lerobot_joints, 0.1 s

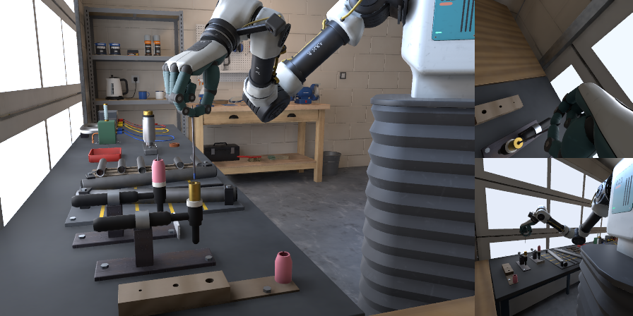R joints 11 44 120 24 -86 32, 473 -418 254, 10 -9 -99, 95 -28 13, 0, tips 17 37 106, 19 51 108, 7 44 66, -10 42 59, -21 41 53. Torso joints 447. Base. Camera 1029 -102 320, -90 -38 -20, -38 92 0
{"j1.pos": 10.7, "j2.pos": 44.2, "j3.pos": 119.6, "j4.pos": 23.7, "j5.pos": -86.0, "j6.pos": 32.2, "grip.pos": 0, "thumb_x.pos": 17.3, "thumb_y.pos": 37.5, "thumb_z.pos": 106.2, "index_x.pos": 19.1, "index_y.pos": 51.4, "index_z.pos": 107.8, "middle_x.pos": 6.8, "middle_y.pos": 44.5, "middle_z.pos": 66.0, "ring_x.pos": -9.7, "ring_y.pos": 41.8, "ring_z.pos": 58.5, "little_x.pos": -21.5, "little_y.pos": 41.0, "little_z.pos": 52.9, "t1.pos": 447.1, "forward.pos": 0.0, "left.pos": 0.0, "turn_left.pos": 0.0}

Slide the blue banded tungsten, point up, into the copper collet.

{"j1.pos": 10.4, "j2.pos": 43.4, "j3.pos": 119.3, "j4.pos": 22.9, "j5.pos": -85.5, "j6.pos": 31.8, "grip.pos": 0, "thumb_x.pos": 17.6, "thumb_y.pos": 40.5, "thumb_z.pos": 104.6, "index_x.pos": 19.5, "index_y.pos": 48.4, "index_z.pos": 105.9, "middle_x.pos": 6.8, "middle_y.pos": 44.5, "middle_z.pos": 66.0, "ring_x.pos": -9.8, "ring_y.pos": 41.8, "ring_z.pos": 58.4, "little_x.pos": -20.9, "little_y.pos": 40.4, "little_z.pos": 53.4, "t1.pos": 447.1, "forward.pos": 0.0, "left.pos": 0.1, "turn_left.pos": 0.0}
